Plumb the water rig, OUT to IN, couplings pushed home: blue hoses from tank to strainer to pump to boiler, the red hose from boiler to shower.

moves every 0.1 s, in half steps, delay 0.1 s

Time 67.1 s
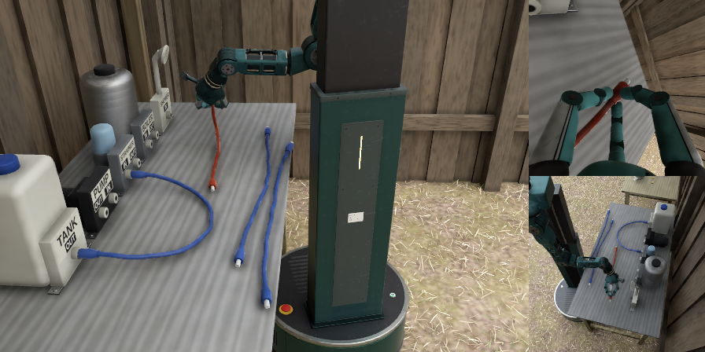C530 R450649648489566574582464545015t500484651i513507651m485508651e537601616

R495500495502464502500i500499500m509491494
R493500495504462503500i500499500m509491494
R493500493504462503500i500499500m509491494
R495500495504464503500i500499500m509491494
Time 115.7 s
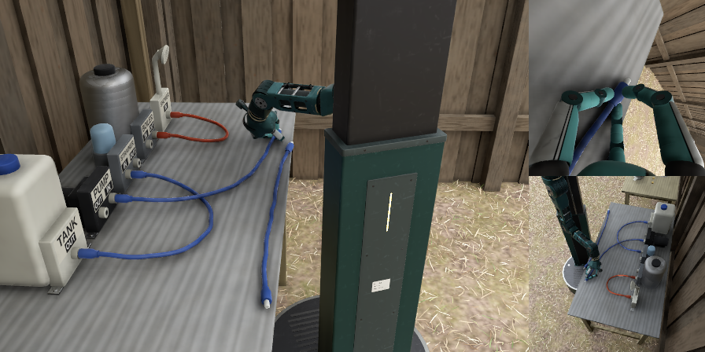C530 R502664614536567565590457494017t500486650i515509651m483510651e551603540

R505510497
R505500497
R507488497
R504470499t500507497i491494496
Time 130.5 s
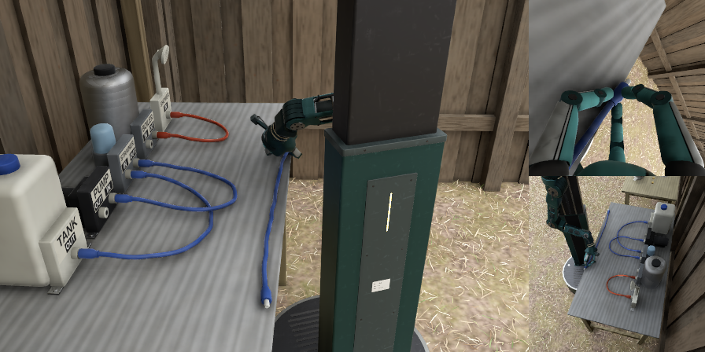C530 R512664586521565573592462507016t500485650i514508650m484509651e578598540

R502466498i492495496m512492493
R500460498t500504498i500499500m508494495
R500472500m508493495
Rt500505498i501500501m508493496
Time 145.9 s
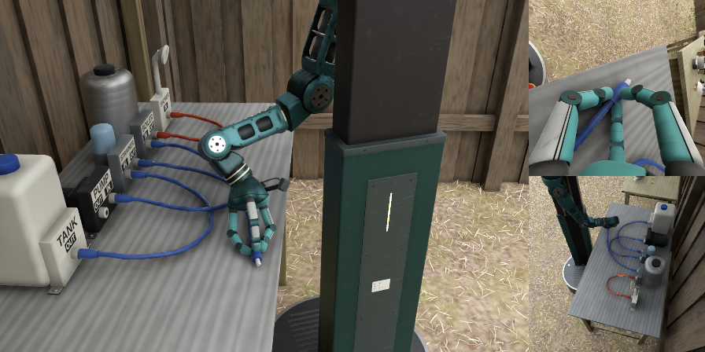C530 R489662466514566426421462452014t500484650i511506648m485509651e523599530

R502460500t500505498i499499500m511493494
R504472501t500504498i502501501m509494495
R502488500i501500501m509493495
Ri502500501m508493495
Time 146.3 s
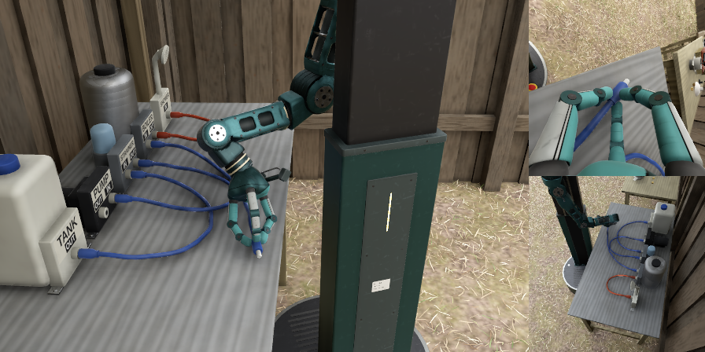C530 R490657467514566426421462451015t500483651i512507649m485509651e525599531

Ri501500501m508493495
Ri501499500m508493495
Ri500499500m507493495
R500490498497504504500i500499500m507493495
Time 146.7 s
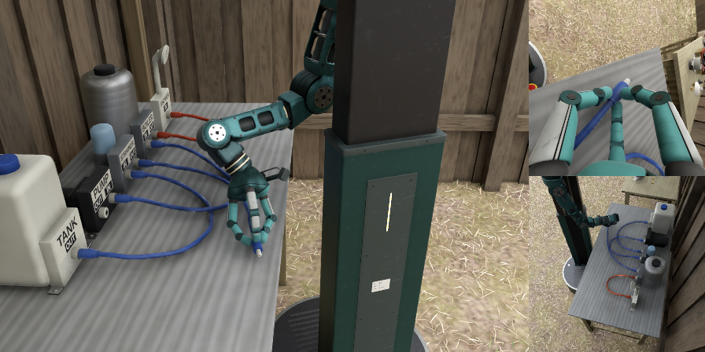C530 R489657467514566426421463451015t500483651i513507650m485508651e525599531

R499468496491510509500i500499501m507493496
R490456498488518510500i501499501m507493496
R476458508489528508500i501499500m507492496
R465468519491536505500t500506497i500498499m508492495
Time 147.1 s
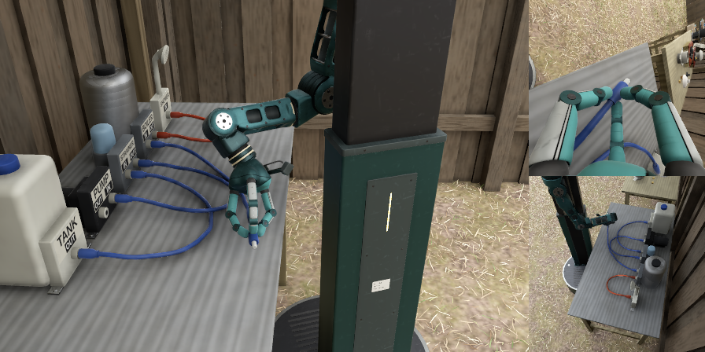C530 R486649467500561421418455465016t500483651i513507650m485509651e531601535

R458480526491538503500t500507497i498497498m509491494
R451486531494538499500t500508496i497496498m510490493
R448486532496538497500t500509496i496495498m511489492
R446486534497540495500t500506498i502499501m507492496
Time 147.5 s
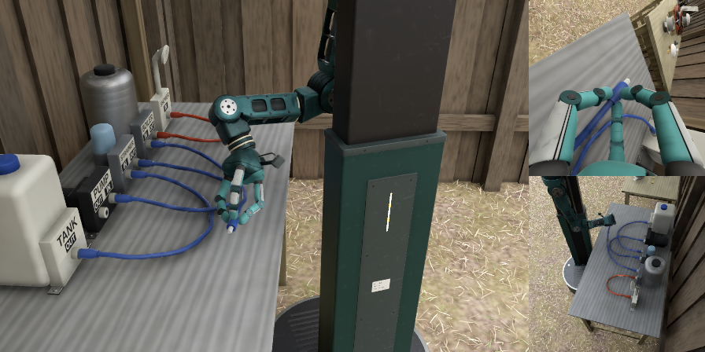C530 R474645474475558423411454494015t500484650i512507650m486508651e535602538

R446486536499540496500i502499501m507492496
R444486538499538496500i502499500m507492495
R444486538501538494500t500506497i502498500m507491495
R446488536501538494500i501498500m507491495
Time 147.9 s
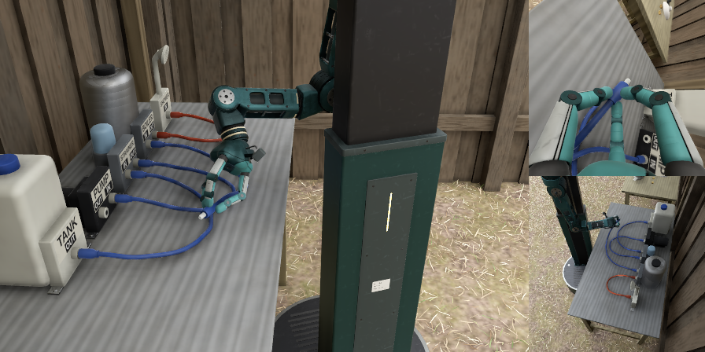C530 R463642481458559431411457517016t500483651i513508650m485508651e536602540

R449492530501538496500i501498500m507491495
R452496525500538498500i501498500m507491495
R454498519500540500500i501498500m507491495
R457502516500540500500i501498500m507491495
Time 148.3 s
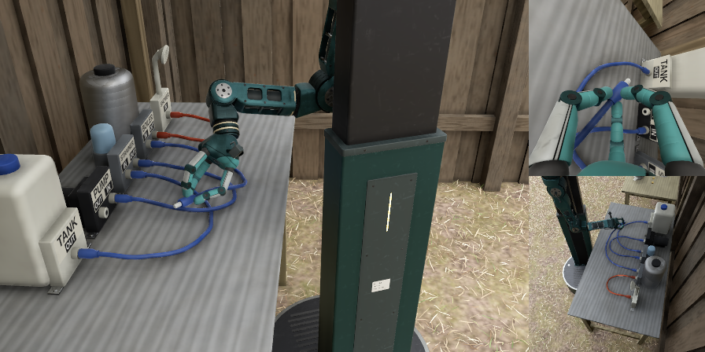C530 R452641487442560445419459542016t500484651i513508650m485508651e536602540

R460506512500538500500i501498500m507491495
R462510510498538502500i501498500m507491495
R462512508498540502500i501498500m507491495
R465512507500540502500t500507497i501497500m507491495
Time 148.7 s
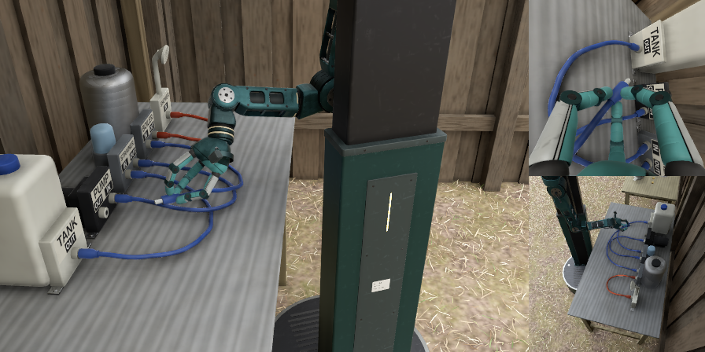C530 R443643490428560464434460564016t500484651i513508650m485508651e536602539

R465512505499538504500i501497500m507491495
R463512504499538504500t500508496i499496499m509490493
R461514504499540504500t500509496i498495499m510489493
R459516504499540504500t500510495i497495498m511488492
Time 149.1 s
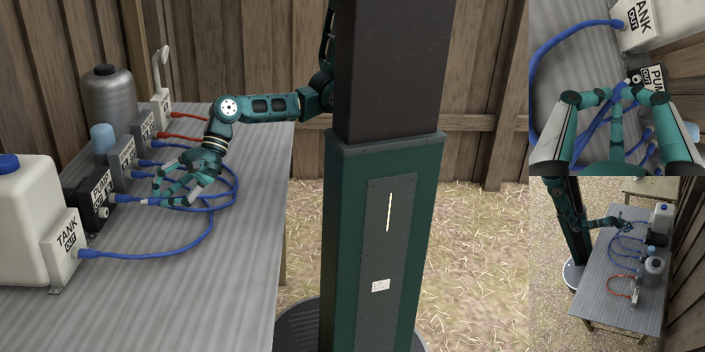C530 R435646492419558486456458580015t500484651i513507650m485508651e535602538

R457520505499538504500i498495498m511488492
R452524507498532502500i499495498m511488492
R450530506498524502500i499496499m511488492
R453532505500516502500i499496499m511488492
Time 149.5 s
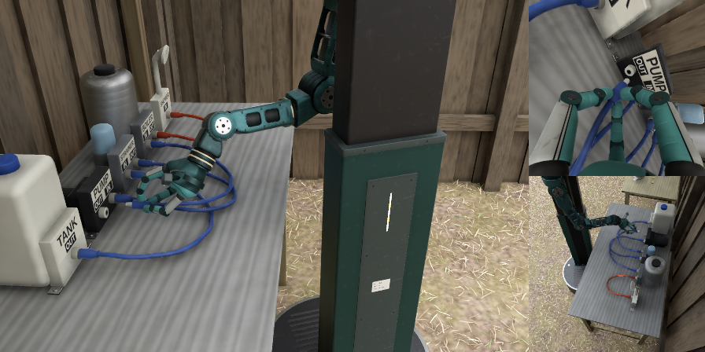C530 R424651494417556505477459588015t500484650i512507650m485508651e527600533

R461532504i499496499m511488492
R475522504i500496499m511488492
R490510502i500496499m511488492
Rt500508496i501497500m509489494
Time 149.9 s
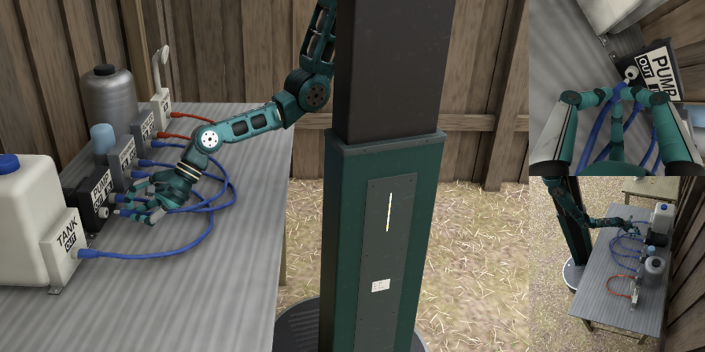C530 R418656494417555508480458589015t500484650i512507650m485508651e521598531

Rt500506497i502498500m507491495
Ri502498500m507491495
Ri502498500m507491495
Rt500504498i503499501m505494497
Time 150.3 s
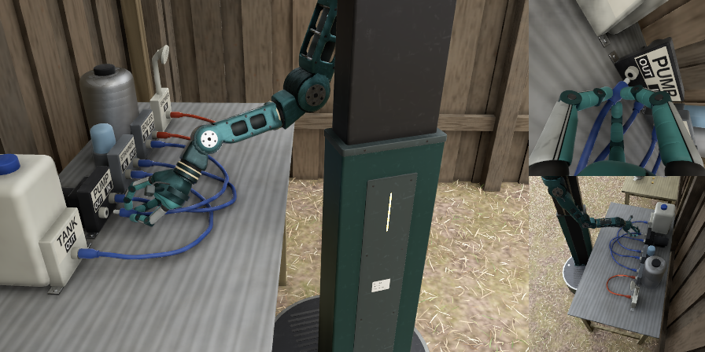C530 R418656494417556508480458589015t500484651i513508650m485508651e521598531

Rt500503499i504500502m503495498
Rt500503499i499500500m504495498
Ri497498498m505494497
Rt500505498i496498497m506494496
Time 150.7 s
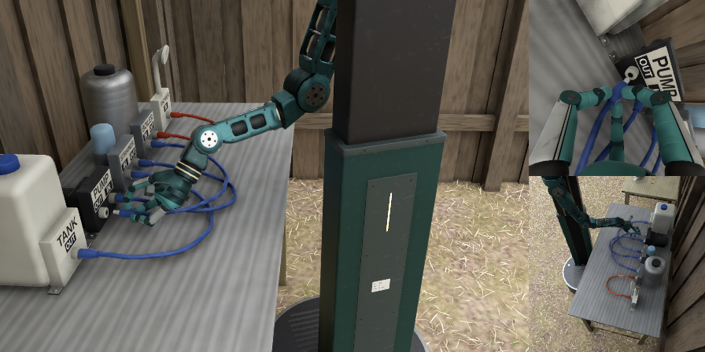C530 R419656494417556508480458589016t500483651i513507650m485509651e521598531

Rt500506498i496498498m507493496
Ri499499500m506493496
Rm506493497
Rm506493497
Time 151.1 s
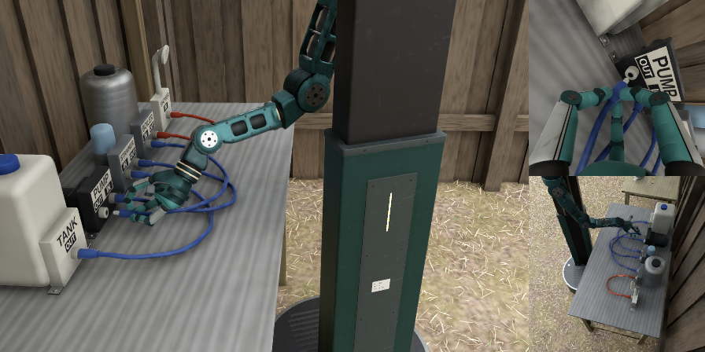C530 R418656494417556508480458589015t500483651i512507649m485509652e521598531

Rm506493496
Rm506493496
Rm506493496
Ri500499500m506493496
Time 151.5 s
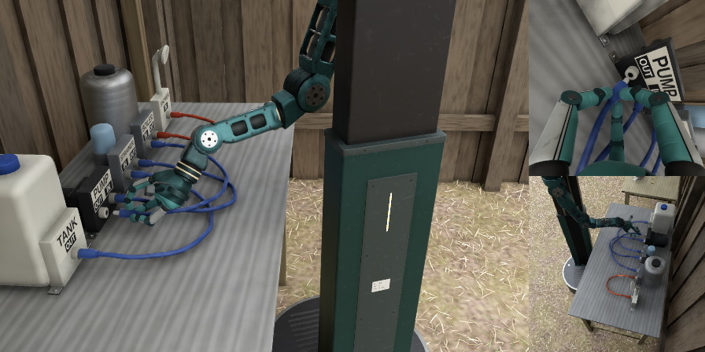C530 R418656494417556508480458589015t500483651i512507650m485509652e521598531

Ri500499500m506493496
R494502501500502500500i500499500m505493496
R486502502500508498500i500499500m505493497
R480502501500508498500t500507497i498498498m507491495
R478502501498506498500t500508496i496496497m509490494
R479502503t500509496i495496497m510489493
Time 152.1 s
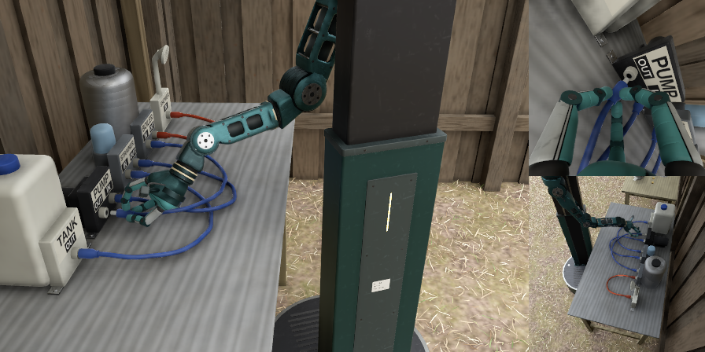C530 R415657494418556511483458589014t500484651i511506649m485509652e517596529

R482500501500502500500i496496498m510489493
R486498502i497497498m510489493
Rt500510496i495496498m512487492
Rt500511494i493494496m514486490
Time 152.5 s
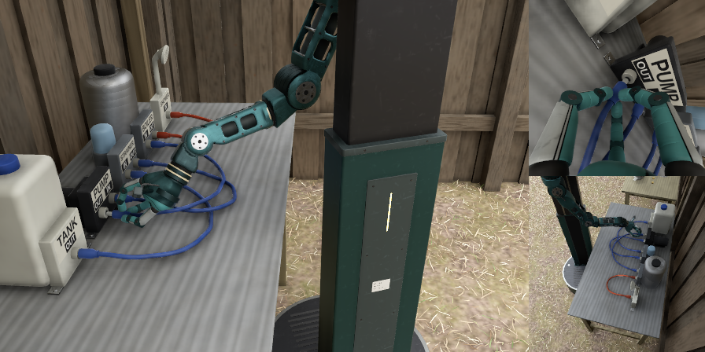C530 R414657495419557512484459590013t500484651i510506648m485509652e514595528

Rt500513494i492493495m515485489
Ri492493495m515485489
R492500501i492493495m515485489
R502500498i492493495m515485489
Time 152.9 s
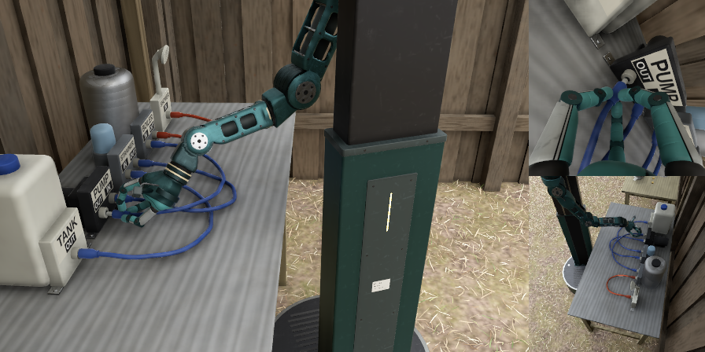C530 R414657495419557512484459590012t500484651i510506648m485508651e515595528

R510500498i492493495m515485489
R518502499i493494495m515485489
R518500499t500508496i500498500m510488493
Ri500498500m509488493
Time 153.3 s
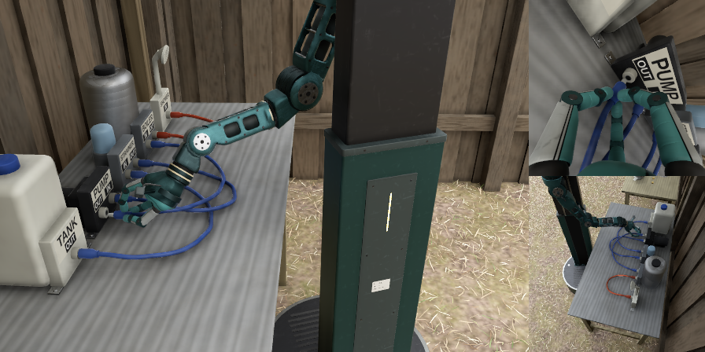C530 R416657495419557512485459590012t500484651i509505648m485508651e518597529

Ri500498500m509488493
Rt500509496i500498500m509488493
Ri500498499m509488493
Ri500497499m509488493
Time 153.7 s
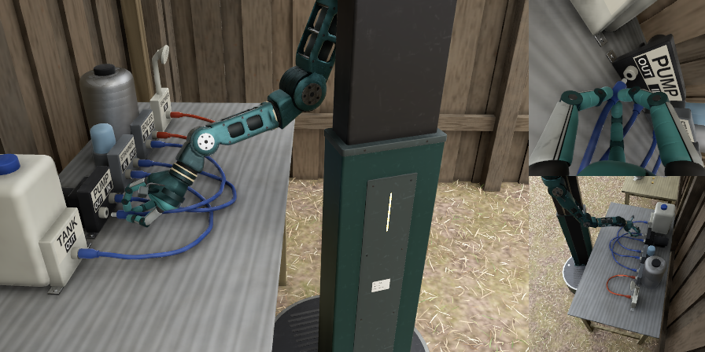C530 R417657494418557512485459590012t500484651i509505648m485508652e518597529

Ri500497499m509488493
Ri500497500m509488493
Ri500497500m509488493
R498496500i500497500m509488493
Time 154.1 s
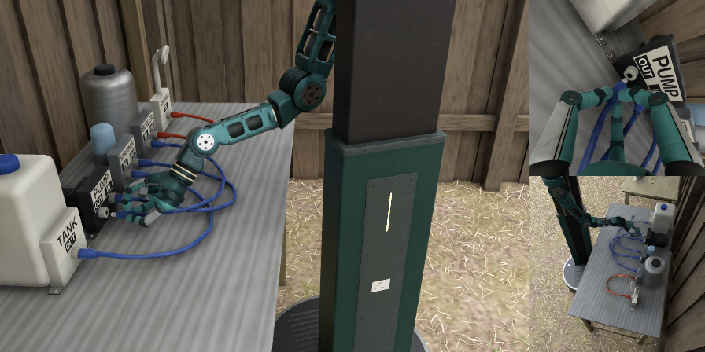C530 R417657494418557512485459590012t500484651i509505648m485508652e518597529

R492492499500500502500i500497499m510488493
R488490500i500497499m510488493
R486494502i500497499m510488493
R486498502i500497500m510488493
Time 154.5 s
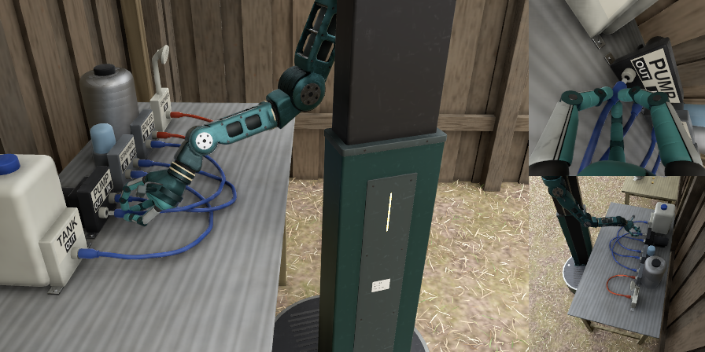C530 R415655494418556512485459590012t500484651i509505648m485508652e517596529

R484498501i500497500m510488493
R488500500i500497500m510488493
Rt499509495i501497499m510488493
Rt499511495i499496499m511486492
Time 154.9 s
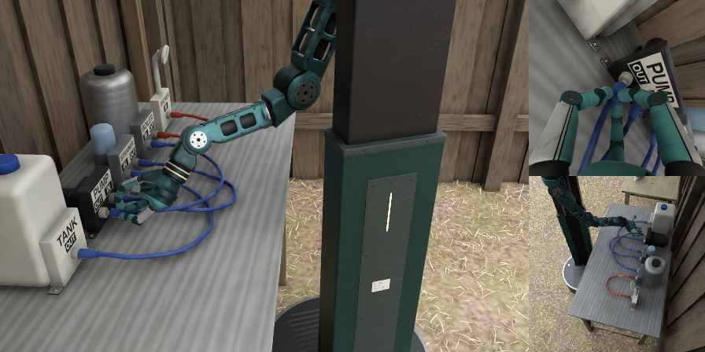C530 R413655494418556512485459590012t500484651i509505648m485508652e515595528

Rt499512494i497495497m513485490
Rt499513493i495493496m515484489
R494500501t499520489i487489491m523480482
R490502502t499523486i483487487m527478477
R483502503t499523486i483487487m527478477
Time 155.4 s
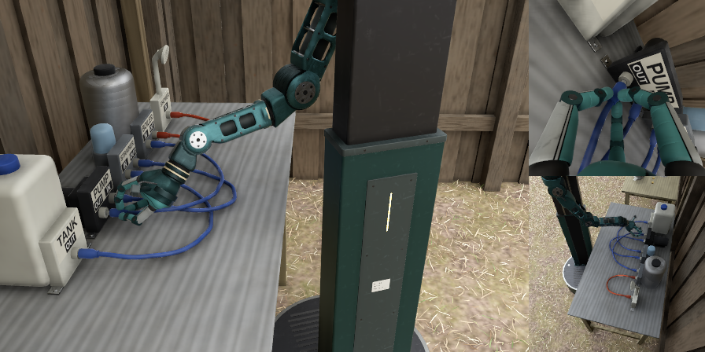C530 R412656495418556512485459590011t500485651i509505648m486508651e514595528

R479502503t499523486i483487487m527478477
R477504503t499523486i484487487m527477477
R475504504t499523486i484487488m527477477
R475502504t499523485i484488488m527477476
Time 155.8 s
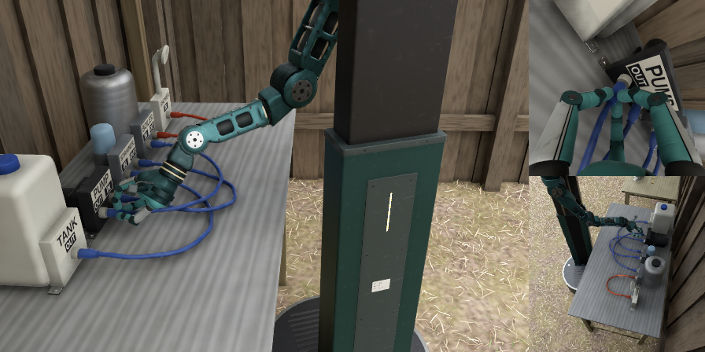C530 R410656495418556512485458590011t500485650i508505647m486508651e511594527

Rt499523485i485488488m527477476
Rt500521487i480488485m530483478
hold
R484502501
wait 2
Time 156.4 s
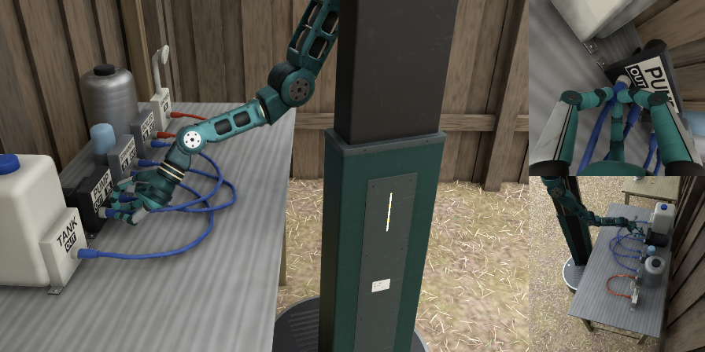C530 R410656495418556512485459590011t500485650i508505647m486508651e511593527

R490502500
R498500500
R502500500
R504500501
hold
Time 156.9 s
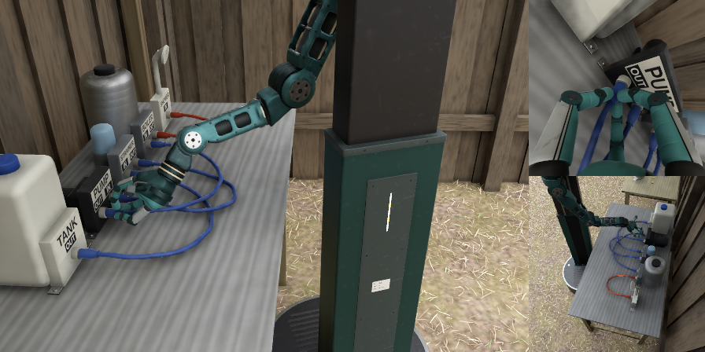C530 R410656495418556512485458590011t500485650i508505647m486508651e512594528

hold
hold
R500500500t500511494i489494493m516491490
Rt500501500i500500501m501500500
Rt500499500i501501500m499500500
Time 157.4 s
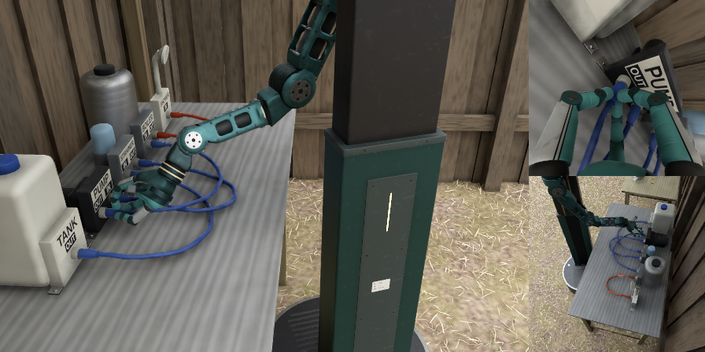C530 R410656495418556512485458590011t500484650i508505647m485508652e512594528

Rt500499500i502501500m499501500
R502498500t500498499i502501500m499501499
R502496500t500498499i503502500m498501499
Rt500490501i510506503m491505500
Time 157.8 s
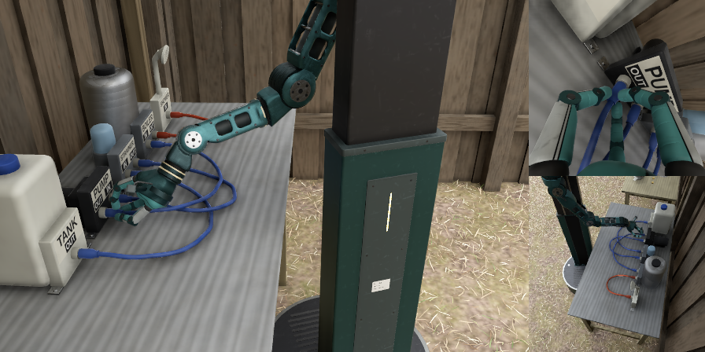C530 R410655495418556512485459590016t500482650i510506647m483510652e513594528

Rt500484502i517510504m487508501
Rt500485502i518510504m487507501
Rt500490501i513507502
Ri507504501
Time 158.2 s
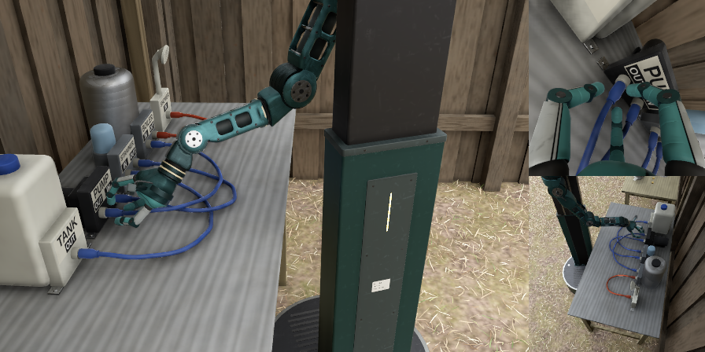C530 R410655495418556512485459590050t500466652i527516652m470517652e513594528

R502496500
R506484499
R512472498
R520458499i501501500
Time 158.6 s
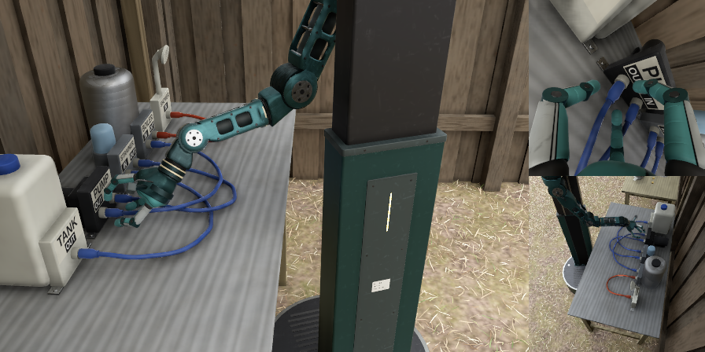C530 R411653495418556512485459590057t500463652i531518652m468518653e515595529

R529446498
R547442495
R564444494
R572450493
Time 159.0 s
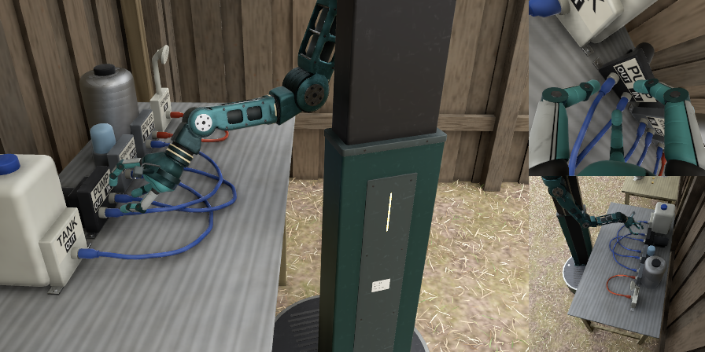C530 R419642494418556512485459590057t500463652i532519652m468518653e525599532

R570454495
R556464494
R539476496
R518490499
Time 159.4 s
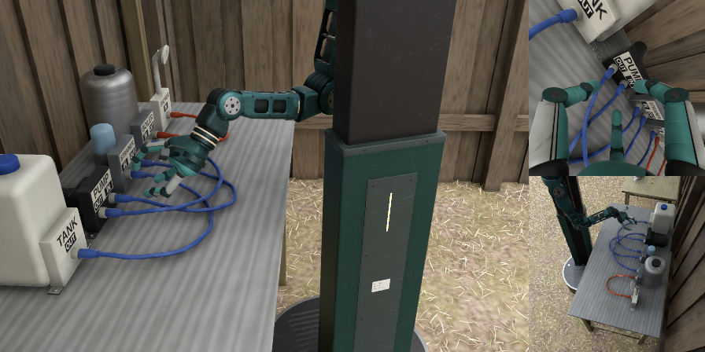C530 R433633493418556512485459590057t500463652i532519652m468518653e534602535

hold
hold
hold
hold
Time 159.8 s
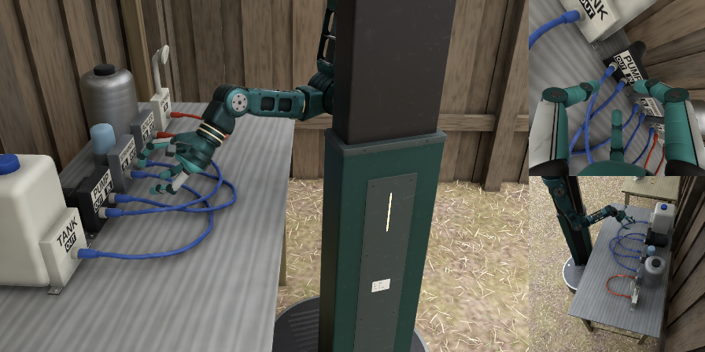C530 R434632493418556512485459590057t500463652i532519652m468518653e535602535

hold
hold
hold
hold
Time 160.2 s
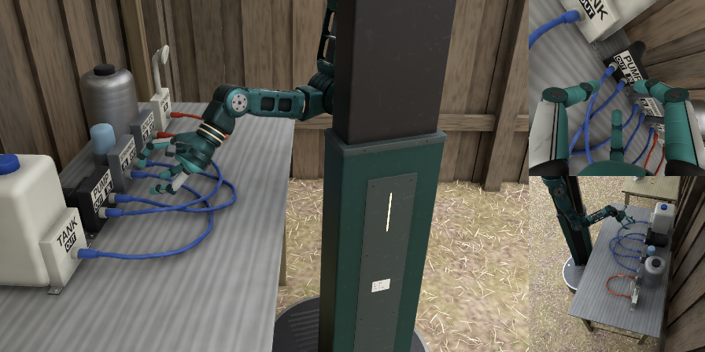C530 R434632493418556512485459590057t500463652i532519652m468518653e535602535

hold
hold
hold
hold
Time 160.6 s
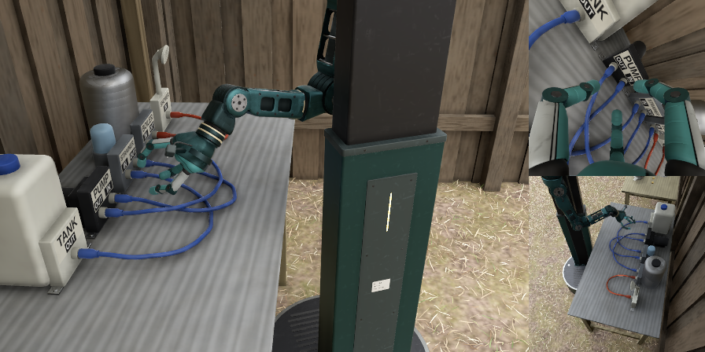C530 R434632493418556512485459590057t500463652i532519652m468518653e535602535

done
